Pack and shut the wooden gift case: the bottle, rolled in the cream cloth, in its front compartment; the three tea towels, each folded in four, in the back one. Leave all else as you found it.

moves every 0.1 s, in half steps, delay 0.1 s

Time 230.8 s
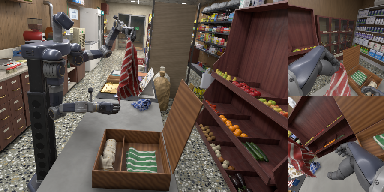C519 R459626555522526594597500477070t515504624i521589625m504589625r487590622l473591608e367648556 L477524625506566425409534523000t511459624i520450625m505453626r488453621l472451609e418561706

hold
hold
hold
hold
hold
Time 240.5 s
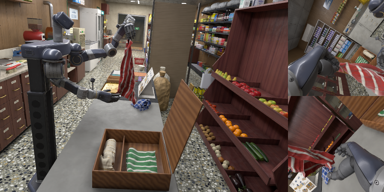C519 R456620596544509590587521455070t515504624i521589625m504589625r487590622l473591608e348608609 L476524631527584453521543588000t512459624i520450626m505452626r488453621l472451609e432555687

hold
R501500504
R505500512
R509500519
R510500523
R511500525
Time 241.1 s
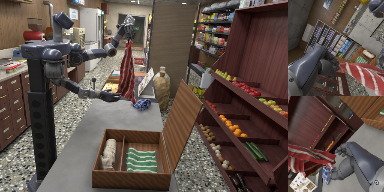C519 R458621600544509590587521456070t515504624i521589625m504589625r487590622l473591608e348607610 L476524631527584453521543588000t512459624i520450626m505452626r488453621l472451609e432555687

R513500526e499498501
R513502526e497500500
R510502526
R507500520
R505500514
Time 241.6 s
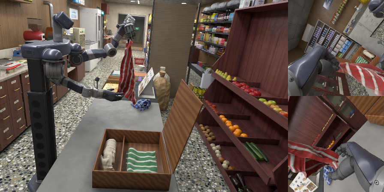C519 R461621607543509590587521456070t515504624i521589625m504589625r487590622l473591608e348606610 L476524631527584453521543588000t512459624i520450626m505452626r488453621l472451609e432555687

R503500506
hold
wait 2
Rt500506500i500495500m500495500r500496500l500495501
hold
Rt500505500i500495500m500495500r500496500l500495500
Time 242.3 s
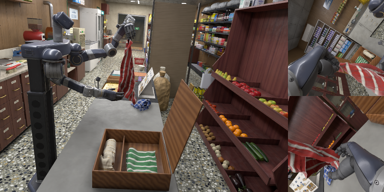C519 R462621608544509590587521455062t515508624i521585625m504586625r487587622l473587609e348606610 L476524631527584453521543588000t512459624i520450626m505452626r488453621l472451609e432555687

Rt500505500i500495500m500495500r500496500l500496500
Ri500495500m500495500r500495500l500496500
Rt500504500i500495500m500495500r500495500l500496500
Rt500504500i500495500m500495500r500495500l500496500
Rt500504500i500495500m500495500r500495500l500496500
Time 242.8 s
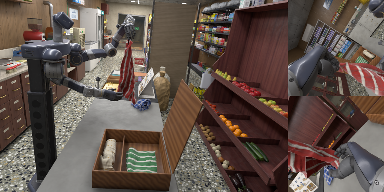C519 R462621608544509590587521455049t515514624i521578625m504578625r488580622l473580609e348606610 L476524631527584453521543588000t512459624i520450626m505452626r488453621l472451609e432555687

Rt500504500i500495500m500495500r500495499l500496500
Rt500504500i500495500m500495500r500494499l500496500
Rt500504500i500495500m500495500r500495500l500496500
Rt500504500i500495500m500495500r500495500l500496500
Rt500504500i500495500m500495500r500495500l500496500
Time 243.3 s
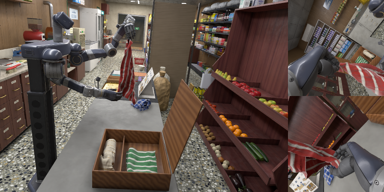C519 R462621608544509590587521455035t515520624i521570625m504570625r488571622l473574609e348606610 L476524631527584453521543588000t512459624i520450626m505452626r488453621l472451609e432555687

Rt500504500i500495500m500495500r500495500l500496500
Rt500504500i500495500m500495500r500495500l500496500
Rt500505500i500495500m500495500r500495500l500495500
Rt500505500i500495500m500495500r500495500l500495500
Rt500505500i500495500m500495500r500495500l500495500
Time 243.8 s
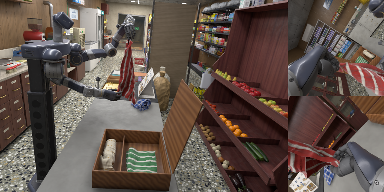C519 R462621608544509590587521455020t515527624i521562625m504562625r488563621l473567609e348606610 L476524631527584453521543588000t512459624i520450626m505452626r488453621l472451609e432555687

Rt500505500i500495500m500495500r500495500l500495500
Rt500505500i500495500m500495500r500495500l500495500
Rt500505500i500494500m500495500r500495500l500495500
Rt500505500i500494500m500495500r500495500l500495500
Rt500505500i500494500m500494500r500495500l500495500
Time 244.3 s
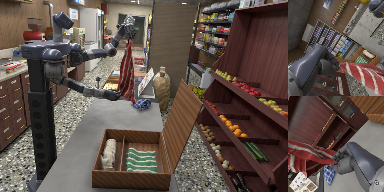C519 R462621608544509590587521455006t515534625i521554626m504555626r488556622l473559609e348606610 L476524631527584453521543588000t512459624i520450626m505452626r488453621l472451609e432555687

Rt500505500i500494499m500494500r500495500l500495500
Rt499505500i500495499m500494500r500495500l500494500
Rt500506500r500495500l500494500
Rt500508499l500495500
Rt500509497i500495498m500497498
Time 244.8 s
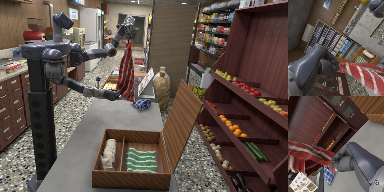C519 R462621608544509590587521455000t515537626i521551626m504548627r487548622l472550610e348606610 L476524631527584453521543588000t512459624i520450626m505452626r488453621l472451609e432555687

Rt501516494i499490496m500495497
Rt502523491i498486495m501493496
Rt502524490i498486494
hold
hold
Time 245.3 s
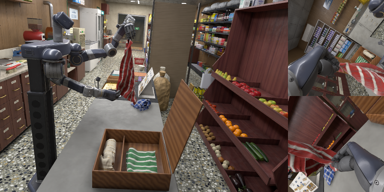C519 R462621608544509590587521455000t516539625i521550626m504548626r487547622l472549610e348606610 L476524631527584453521543588000t512459624i520450626m505452626r488453621l472451609e432555687

Rm500493496
hold
hold
hold
hold
